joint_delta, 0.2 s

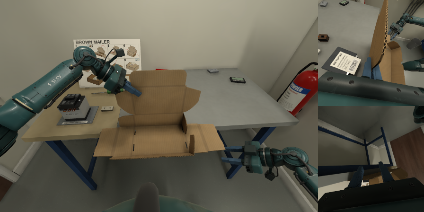R joints -18 42 10 100 -83 63 -75, 389 -310 825, 44 71 -55, -86 52 -1, 44. L joints 69 29 -56 77 -77 76 -51, 551 47 1048, 1 -74 -67, -100 0 -1, 2. Torso joints 417. Base. Head -4 41. Camera 112 -6 1354, 75 -5 -65, -7 -100 0

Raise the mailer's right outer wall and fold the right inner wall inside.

R500501482550471477555512 L493497496495500498500498 B500500500
